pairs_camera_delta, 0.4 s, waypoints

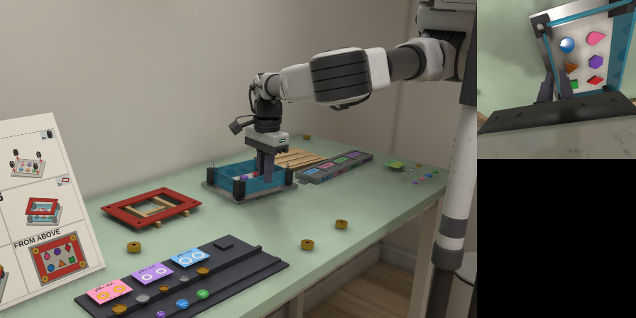R 65 43 1299, -3 95 32, -61 -27 74, 14. Base. Camera 499, 3 -95 -32

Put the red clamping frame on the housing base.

position x=-13 y=-29 z=-20 rotation rx=+0.0 ry=-0.5 rz=-0.1 grip=+34 | base forward=+0 left=+0 turn_left=+0.0
